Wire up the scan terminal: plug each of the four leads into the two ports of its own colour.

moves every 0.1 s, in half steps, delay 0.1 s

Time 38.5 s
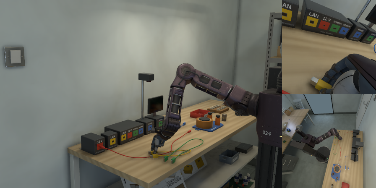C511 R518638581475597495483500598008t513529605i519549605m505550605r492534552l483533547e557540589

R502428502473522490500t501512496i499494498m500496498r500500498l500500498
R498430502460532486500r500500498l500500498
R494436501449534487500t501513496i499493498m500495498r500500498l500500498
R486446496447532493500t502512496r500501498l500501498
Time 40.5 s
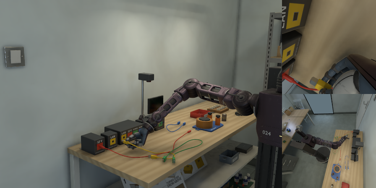C511 R484629583417503444502600502008t513529604i520549606m505550605r491536547l482535542e572567625

R502498498502502500500
Rt501512496
hold
hold
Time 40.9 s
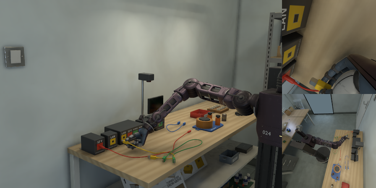C511 R484629583417503445502600502008t512529605i520549606m505550605r491536547l482535542e572566625

hold
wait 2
R501498496
hold
hold
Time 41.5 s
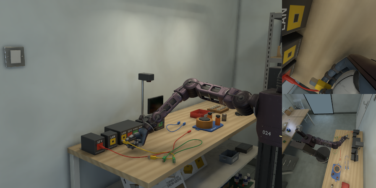C511 R484629583417503445502600502008t512529605i520549606m505550605r491536547l482535542e572566625

hold
R481502518499502496500
R460506539497504492500
R449510545497504492500
R456514540497504494500t502514496i499492497
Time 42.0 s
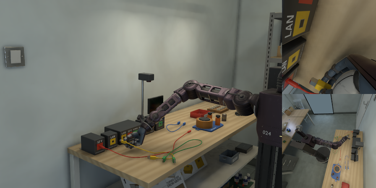C511 R479630588416505446506600501008t512529605i520549606m505550605r491536547l482535542e570571624

R468516526t502515495m500494497
R479518517t503517494i499491496m500493497
R491514507t502514495i499492497m500494497
Rt502512496i499494498m499495498
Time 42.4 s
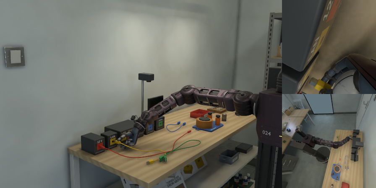C511 R472633593416506447508600500008t513529605i520549605m506550605r491536547l482535542e567575621

hold
R502498498
hold
hold
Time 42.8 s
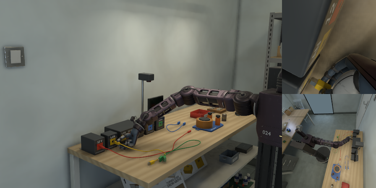C511 R472634593416506447508600500008t513528605i520549606m505550605r491536547l482535542e567575621

hold
R502498500
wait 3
R500498498
R498498498
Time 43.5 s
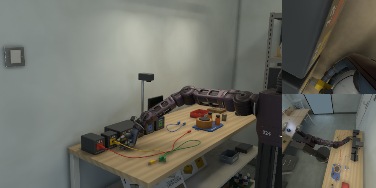C511 R472634594416506447508600500008t513529605i520549606m505550605r491536547l482535542e567575621

R496498501
R494498503
R493498505
R493498505
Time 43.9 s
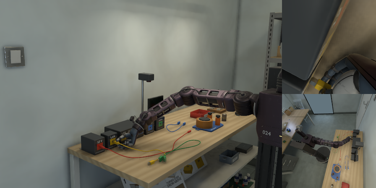C511 R471634595416507447508600500008t513529605i520549606m505550605r491536547l482535542e566576620

hold
Ri498492497
Rt503514495m500494497
Rt503516495i498491497m500493497
Rt504517494
R498498502t505529486i497484493m499487493r500500501l500500501
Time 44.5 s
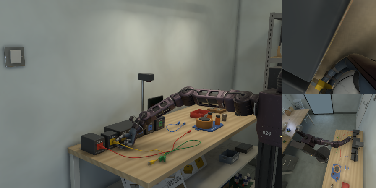C511 R471634595416507447508600500008t512529605i520549606m505550605r491536547l482535542e566576620

R495498503t508543470i495475486m499479487
R493496505t510547462i495472483m499475484
R491496507t511547462i495472483m500475484
R489496509r500500499
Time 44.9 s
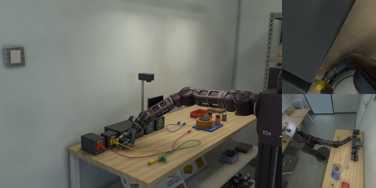C511 R470634596416507446508600500006t512531604i520549605m505550604r491536548l482535543e565577619

R489496509i494471482
R488494510m499474483l500500499
R486494510
R484494512
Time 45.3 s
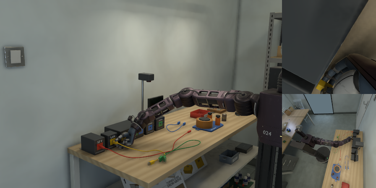C511 R469634596416507446509600500006t511531604i520549605m505550605r492536547l481535543e565578618

R482494514t511546461i494472483m499475483
hold
R487494508
hold
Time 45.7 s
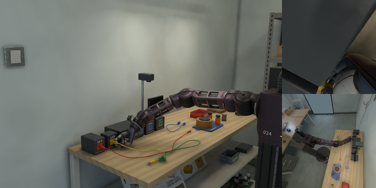C511 R468634597416507446509600500006t510531603i520549605m505550604r492536547l481535542e564579617

hold
R493496505
R498498500
R500498498502502502500
R503498496
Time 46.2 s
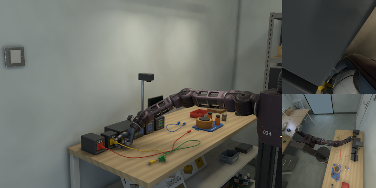C511 R468634597416507446508600500006t511531604i520549605m505550604r492536547l481535542e564578618

hold
hold
hold
Rt504528485i497485493m499486493
Rt499500500i500499500m500499500
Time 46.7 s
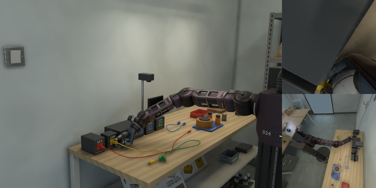C511 R469634596416507447508600500006t512531604i521549606m504550605r492536547l481535542e565578619

Rt500498500i500502500m501502500
Rt500497500i499504500m501504500
Rt501492500i500507500m500508500r500500501l500500501
Ri499506499m500509500r500497503l501499504
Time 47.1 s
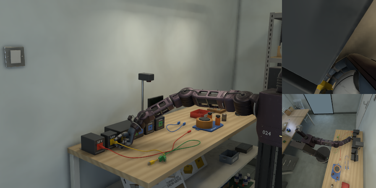C511 R468633596416507447508600500015t512526604i520554606m505553605r492536547l481535543e565577618

Rt501496500i500503499m501509500r500498505
Rm501509500r500499503l501499505
R512504504i500499500m501509500r500500502
R527500512m501510501r500500502l500499502
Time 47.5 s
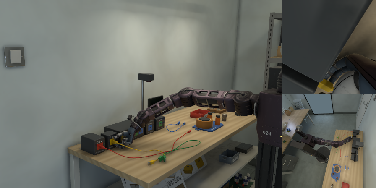C511 R469633596416506447508600500022t513522604i520557605m505556604r492534552l482533548e565577619

R544488514m501510501l500500501
R558470504m500510501r500500502l500500501
R563448485m500507501r500500502
R563432466m500496501
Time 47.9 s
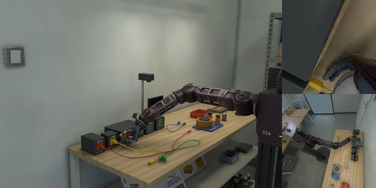C511 R478628598415507447508600500027t513522604i520556605m506566605r492533554l482533549e573569627

R561424456m500491500r500500501
R557422451m500491499
R546438460
R526466475
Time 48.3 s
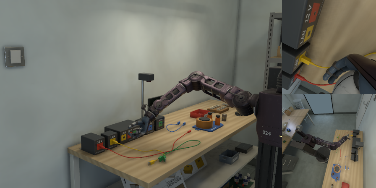C511 R490613590415507447508600500022t513522604i520556605m506557605r492533555l482533550e580553628

hold
hold
hold
B500500501
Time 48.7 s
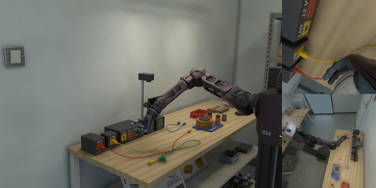C511 R490612589416507447508600500022t513522604i520556605m506557605r492533555l482533550e581551628

B496500510
B490501527
B483501546
B479501558
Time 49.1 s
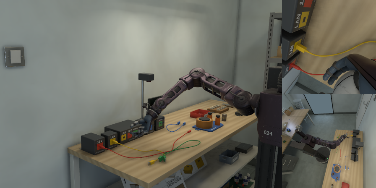C511 R491613579420507441508600501022t513522604i520556605m506557605r492533555l482533550e578551625

B477501562
B478501558
B482501547
B489501529
